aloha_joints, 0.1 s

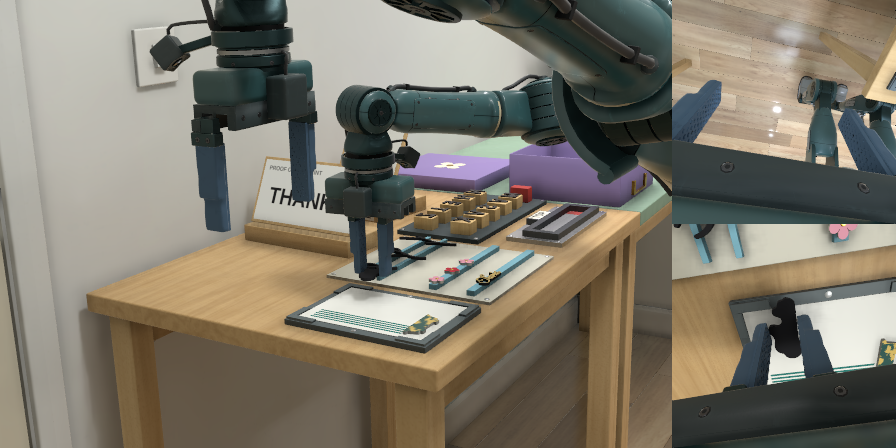R joints 69 10 -74 80 68 -99 150, 479 -1 50, -1 -1 -100, -99 -10 1, 26. L joints -11 112 20 117 113 -88 33, 353 369 232, 0 0 -100, 0 -100 0, 110. Torso joints 334. Base. Camera -160 984 420, 56 -79 -26, -82 -57 -4
[-0.183, 1.948, 0.351, 2.047, 1.968, -1.532, 0.570, 1.00, 1.211, 0.173, -1.295, 1.398, 1.183, -1.719, 2.618, 0.24, 0.334, 0.000, 0.000, 0.000]

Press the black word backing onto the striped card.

[-0.183, 1.948, 0.351, 2.047, 1.968, -1.532, 0.570, 1.00, 1.219, 0.084, -1.302, 1.272, 1.158, -1.687, 2.584, 0.00, 0.334, 0.000, 0.000, 0.000]
